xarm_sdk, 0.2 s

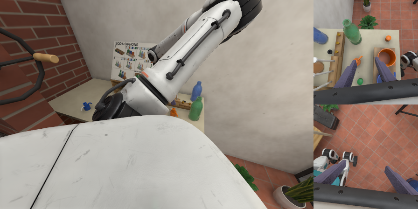R 264 -352 298, 0 0 -100, 0 -100 0, 128. L 275 553 179, 37 -13 -92, -33 -94 0, 60. Base. Head 79 38. Camera 86 85 532, 15 77 -62, 98 -19 0
right.set_servo_cartesian([264.1, -351.9, 298.1, 179.9, 0.0, 0.0])
right.set_gripper_position(850)
left.set_servo_cartesian([275.1, 553.0, 178.7, -180.0, -22.8, -19.2])
left.set_gripper_position(398)
base.move(0.0, 0.0, 0.0)
head.move(79.1, 38.3)

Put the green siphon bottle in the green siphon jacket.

right.set_servo_cartesian([264.1, -351.9, 298.1, 180.0, 0.0, 0.0])
left.set_servo_cartesian([328.8, 551.7, 190.9, -179.5, -18.3, -31.2])
base.move(0.3, 0.0, 0.0)
